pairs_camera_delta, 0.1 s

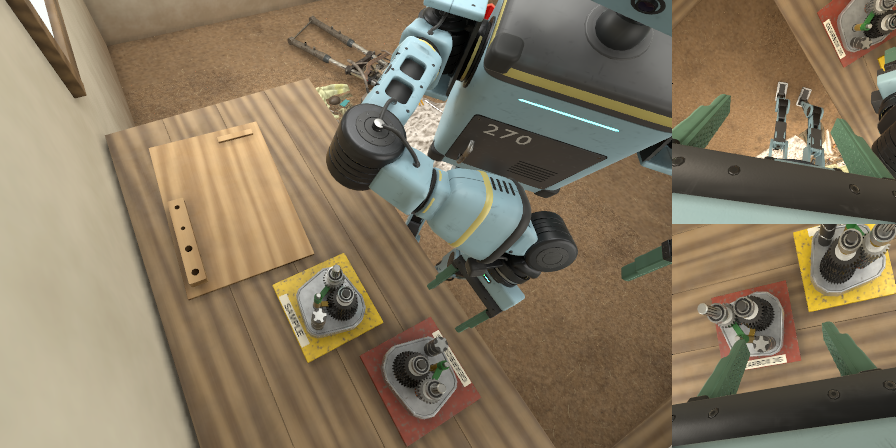R 211 151 675, -51 60 61, -47 -79 38, 80. L 475 88 506, -9 47 88, -94 -34 9, 110. Base. Camera 1624, 9 -47 -88

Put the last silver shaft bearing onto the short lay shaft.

R: position x=+13 y=-33 z=+17 rotation rx=+0.5 ry=+0.1 rz=+0.3 | L: position x=+0 y=+0 z=+0 | base forward=+0 left=+0 turn_left=+0.0
